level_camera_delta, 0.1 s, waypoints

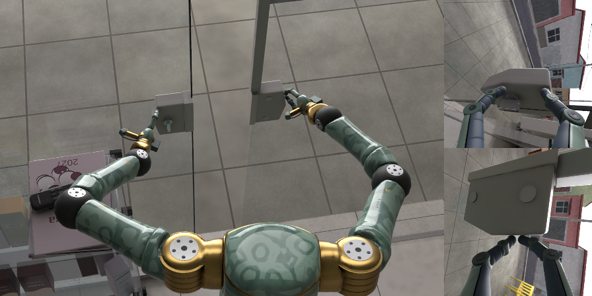R 206 1572 1150, -51 45 73, -26 -89 36, 1, tips 0 -7 96, 0 5 96. L -144 1577 1065, 14 36 92, 38 -88 28, 40, tips 0 32 97, 0 -19 97. Camera 2676, 2 85 53, 100 -2 0

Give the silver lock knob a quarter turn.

R494500500500500501502t500500500i500502501 L515505480517498548487t500487500i500500500
